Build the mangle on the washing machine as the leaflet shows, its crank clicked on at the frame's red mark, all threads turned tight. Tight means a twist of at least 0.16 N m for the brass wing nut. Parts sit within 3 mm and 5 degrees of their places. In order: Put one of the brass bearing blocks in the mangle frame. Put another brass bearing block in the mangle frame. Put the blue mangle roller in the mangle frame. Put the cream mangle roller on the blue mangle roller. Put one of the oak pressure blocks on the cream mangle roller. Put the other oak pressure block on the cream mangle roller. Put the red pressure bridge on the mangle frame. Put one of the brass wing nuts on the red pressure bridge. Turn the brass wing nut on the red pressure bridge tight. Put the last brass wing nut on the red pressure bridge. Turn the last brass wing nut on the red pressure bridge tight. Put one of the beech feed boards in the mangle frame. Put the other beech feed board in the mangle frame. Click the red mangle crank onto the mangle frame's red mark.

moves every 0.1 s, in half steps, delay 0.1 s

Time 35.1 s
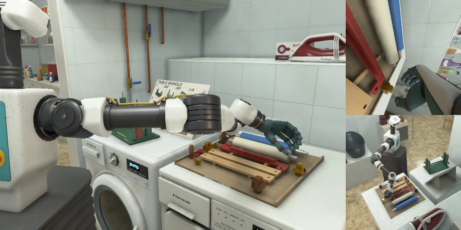C515 R602590459549564441576500564044t515517624i521576625m504576625r488577622l472579610e516541404

R494490494
hold
hold
hold
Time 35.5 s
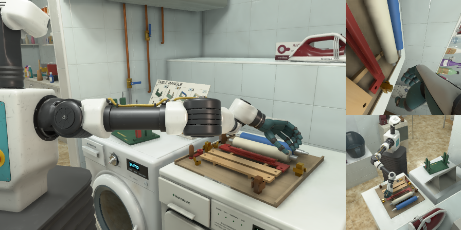C515 R602590458549564442576500564044t515517624i521576625m504576625r488577622l472579610e516543403

R506520492
R514544487500502500500
R518554483
R514546485
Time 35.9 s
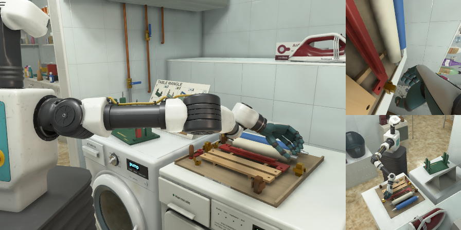C515 R604595457549564441577500564044t515517624i521576625m504576625r488577622l472579610e516540405

R509538484
R506528485
R501514489
hold
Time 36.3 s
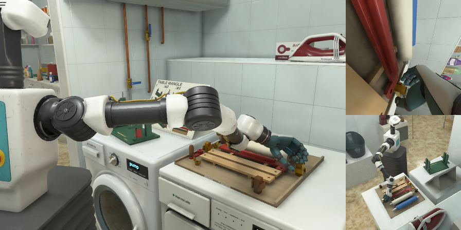C515 R607604455549564441577500564044t515517624i521576625m504576625r488577622l472579610e516538410

hold
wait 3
R496494499
hold
hold
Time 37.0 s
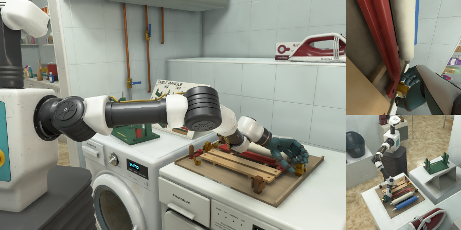C515 R607605454549564441577500564044t515517624i521576625m504576625r488577622l472579610e516539410

hold
Rt500505500i500495500m500495500r500495500l500497500
hold
Rt500505500i500495500m500495500r500495500l500497500
Rt500504500i500495500m500495500r500495500l500496500
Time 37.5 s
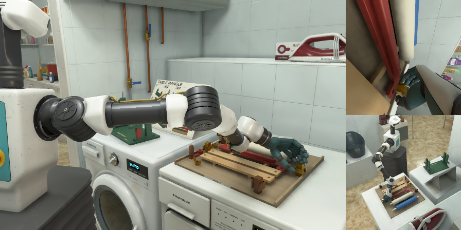C515 R607605454549564441577500564037t515520624i521572625m504572625r488573622l472577610e516538410

Rt500504500i500495500m500495500r500495500
Rt500504500i500495500m500495500r500495500l500496500
Rt500504500i500494500m500495500r500495500l500496500
Rt500501500i500499500m500499500r500494500l500492500
